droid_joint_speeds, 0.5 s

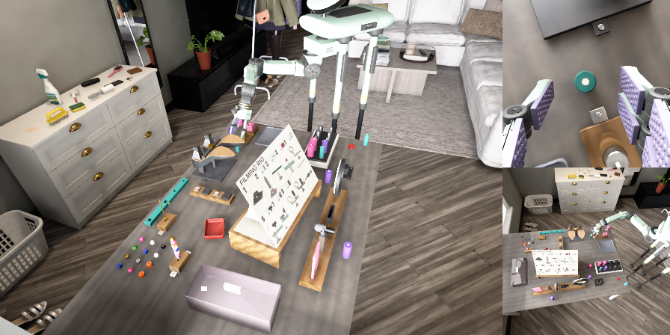R joints 24 98 -89 87 -100 72 44, 864 228 111, 41 17 -90, 36 -93 -1, 60. Torso joints 612. Base. Camera 1404 1653 1063, -31 -72 -62, -90 44 -6

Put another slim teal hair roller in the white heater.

[-0.04, -0.06, -0.07, -0.06, -0.07, -0.06, -0.01, 0.65, 0.000, 0.000, 0.000, 0.000]
